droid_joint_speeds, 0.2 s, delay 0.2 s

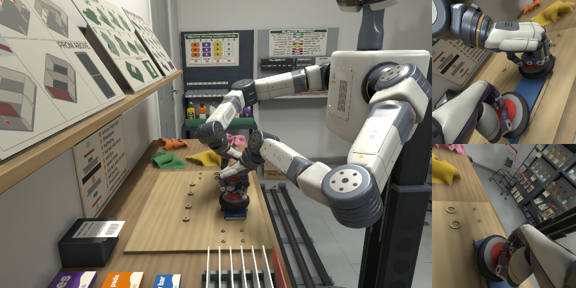R joints 79 13 -101 76 102 -106 -148, 465 -82 67, -1 0 -100, -83 -55 0, 4, tips 18 31 106, 18 57 108, 6 43 74, -10 40 66, -22 39 60. L joints 48 41 -71 119 33 -66 43, 476 66 67, 0 -1 -100, -85 53 -1, 2, tips 18 -33 106, 19 -58 107, 7 -44 73, -10 -41 65, -21 -39 58. Torso joints 759. Base. Camera 550 966 522, -2 -96 -29, -100 3 -2

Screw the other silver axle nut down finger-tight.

[-0.17, 0.37, 0.32, 0.03, 0.37, 0.50, 1.26, 1.00, 0.002, 0.007, -0.002, 0.002, -0.016, -0.007, 0.000, 0.000, -0.013, 0.000, 0.000, -0.013, 0.002, 0.000, -0.012, 0.42, 0.06, -0.27, -0.49, 1.74, 0.54, -2.45, 1.00, -0.002, -0.007, -0.001, 0.000, 0.005, -0.001, 0.000, 0.000, -0.006, 0.000, 0.000, -0.005, 0.000, 0.002, -0.006, -0.002, 0.000, 0.000, 0.00]
